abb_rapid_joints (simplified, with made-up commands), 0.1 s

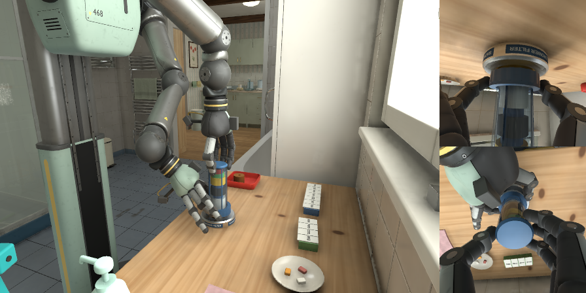R joints 88 17 -121 88 -58 -1 71, 517 -91 158, 1 1 -100, 0 100 1, 44, tips 0 -29 143, 23 22 145, 0 33 146, -23 23 145. L joints 34 -9 -98 54 29 -78 -3, 512 -95 43, 66 26 -70, -36 93 1, 64, tips 0 44 145, 23 -97 133, 0 -37 147, -23 -97 133. Torso joints 902. Base. Camera 773 -702 385, -36 90 -25, 93 38 0
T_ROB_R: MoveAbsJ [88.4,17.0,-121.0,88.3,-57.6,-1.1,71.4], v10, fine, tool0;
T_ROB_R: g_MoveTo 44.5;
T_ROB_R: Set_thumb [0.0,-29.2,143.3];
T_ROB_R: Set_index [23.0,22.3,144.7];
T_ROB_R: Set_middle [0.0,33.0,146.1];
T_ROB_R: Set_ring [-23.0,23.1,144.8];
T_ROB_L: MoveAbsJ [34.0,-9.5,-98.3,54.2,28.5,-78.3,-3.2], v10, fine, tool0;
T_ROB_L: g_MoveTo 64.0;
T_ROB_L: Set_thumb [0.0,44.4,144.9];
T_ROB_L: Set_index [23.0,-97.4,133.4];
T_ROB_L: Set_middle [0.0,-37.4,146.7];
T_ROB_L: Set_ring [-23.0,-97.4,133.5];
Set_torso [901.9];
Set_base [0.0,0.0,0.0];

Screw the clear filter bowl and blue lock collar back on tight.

T_ROB_R: MoveAbsJ [87.5,16.3,-121.6,87.1,-57.4,-1.1,71.2], v50, fine, tool0;
T_ROB_R: g_MoveTo 29.7;
T_ROB_R: Set_thumb [0.0,6.9,126.9];
T_ROB_R: Set_index [23.0,7.6,140.7];
T_ROB_R: Set_middle [0.0,7.1,139.4];
T_ROB_R: Set_ring [-23.0,6.8,140.0];
T_ROB_L: MoveAbsJ [35.7,-1.4,-100.4,65.1,25.7,-71.4,-8.0], v500, fine, tool0;
T_ROB_L: g_MoveTo 49.0;
T_ROB_L: Set_thumb [0.0,13.4,137.9];
T_ROB_L: Set_index [23.0,-91.4,138.4];
T_ROB_L: Set_middle [0.0,1.0,133.7];
T_ROB_L: Set_ring [-23.0,-91.4,138.5];
